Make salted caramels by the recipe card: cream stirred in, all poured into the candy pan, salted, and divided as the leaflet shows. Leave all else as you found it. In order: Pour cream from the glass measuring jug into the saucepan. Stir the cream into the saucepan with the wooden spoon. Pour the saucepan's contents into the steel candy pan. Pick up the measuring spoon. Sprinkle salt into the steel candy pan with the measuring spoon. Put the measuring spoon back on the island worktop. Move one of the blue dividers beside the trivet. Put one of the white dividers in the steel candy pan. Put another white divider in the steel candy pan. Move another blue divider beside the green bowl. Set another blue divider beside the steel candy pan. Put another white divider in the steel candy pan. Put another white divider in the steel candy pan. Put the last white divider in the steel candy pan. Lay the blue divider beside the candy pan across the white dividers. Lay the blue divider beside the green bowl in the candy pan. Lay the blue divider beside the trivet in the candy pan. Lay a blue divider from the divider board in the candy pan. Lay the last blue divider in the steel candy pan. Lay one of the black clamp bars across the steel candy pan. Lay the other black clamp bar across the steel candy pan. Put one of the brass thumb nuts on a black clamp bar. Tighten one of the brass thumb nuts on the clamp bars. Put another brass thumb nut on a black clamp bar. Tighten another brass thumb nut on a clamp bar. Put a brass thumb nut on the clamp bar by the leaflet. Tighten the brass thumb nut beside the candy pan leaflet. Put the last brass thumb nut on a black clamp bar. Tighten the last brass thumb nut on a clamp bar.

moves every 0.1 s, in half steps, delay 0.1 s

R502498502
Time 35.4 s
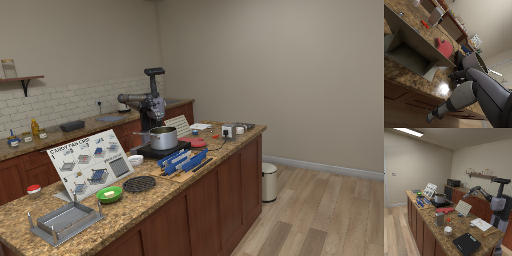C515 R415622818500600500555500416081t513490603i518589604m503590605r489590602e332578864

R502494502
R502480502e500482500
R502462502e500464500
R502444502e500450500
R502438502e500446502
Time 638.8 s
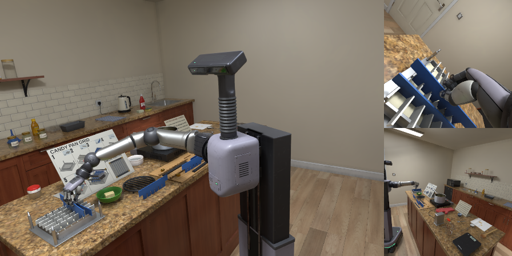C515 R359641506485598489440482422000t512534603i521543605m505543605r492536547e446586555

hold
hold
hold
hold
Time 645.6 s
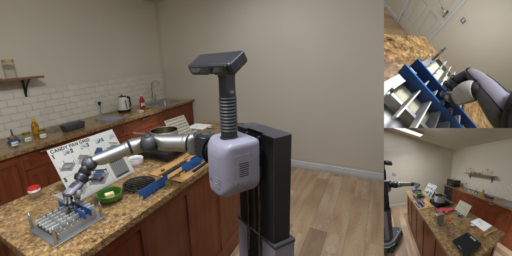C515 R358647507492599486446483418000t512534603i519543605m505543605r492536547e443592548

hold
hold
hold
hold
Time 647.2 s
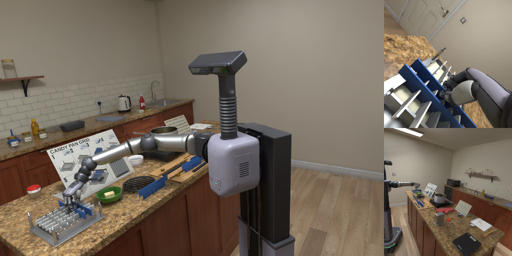C515 R358647507492599486446483418000t512534603i519543605m505543605r492536547e443592548

hold
hold
hold
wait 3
R500498498500500500500
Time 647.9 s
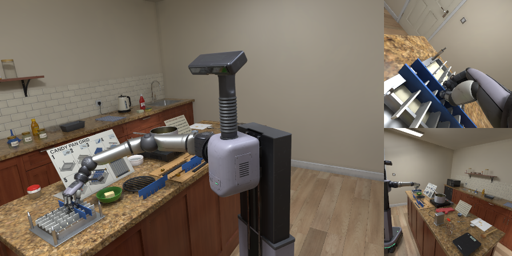C515 R358647507492599486446483418000t512534603i519543605m505543605r492536547e443592548

hold
hold
hold
hold
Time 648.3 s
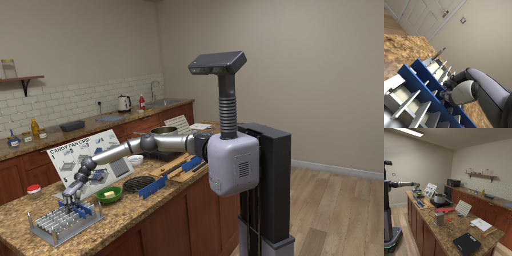C515 R358647507492599485446483418000t512534603i519543605m505543605r492536547e443592548

Rt501516493i499493497m499491494
Rt500502500i500499500m500499500
Rt500499500i500501500m500501500
Rt500498500i500503500m501502500
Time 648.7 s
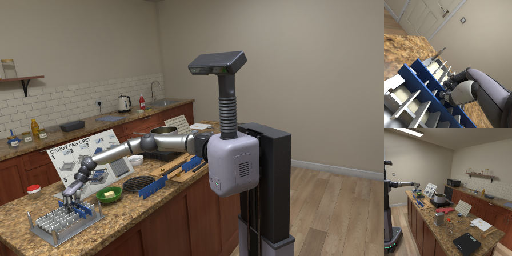C515 R358647507492599485446483418000t512532604i520544605m504544605r492536547e443592548

Rt500498499m500502499
Ri500502500
Rm500501500
hold
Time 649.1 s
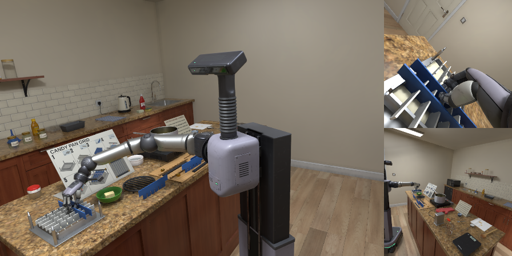C515 R358647506492599485446483418004t512530603i520547605m505546604r492536547e443592548

Rt500501500
hold
R504494500
R504486500502500500500
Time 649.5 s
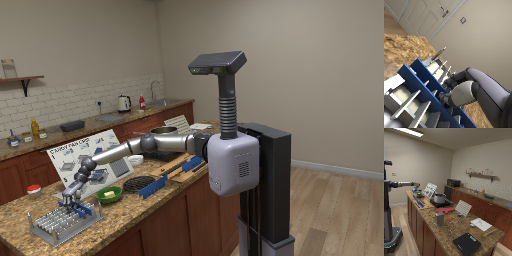C515 R358647506492599485446483418004t512530603i520547605m505546605r492536547e443592548

R504464500i500501500m500503500r500499502
R504432500t500499501r500499504
R511414509i500502500r500498505
R527418529r500499505
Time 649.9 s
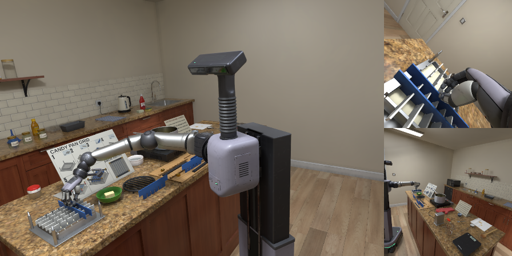C515 R358640507492599486446484417006t512530604i520548605m505549605r492535550e443589549

R547436551r500500504
R563462571t501499500r500500503
R561480567
R540492540
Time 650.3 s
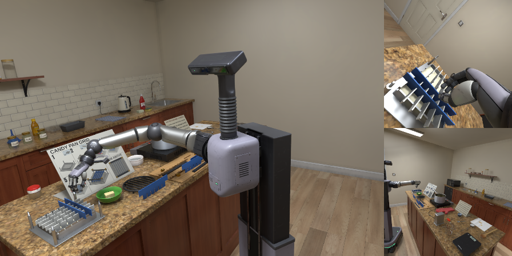C515 R366630517491599486446484418007t512529604i520549605m505549605r492534555e450583561

hold
R504500498500500498500
hold
hold
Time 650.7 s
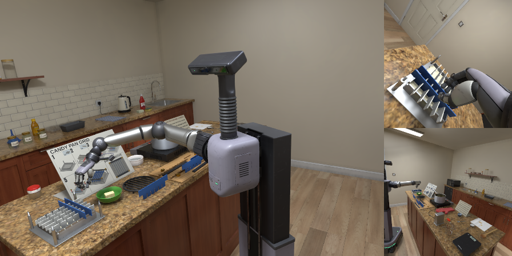C515 R369629520492599486446484418008t513529604i520549605m505549605r492534555e454583567

hold
hold
hold
B503502495
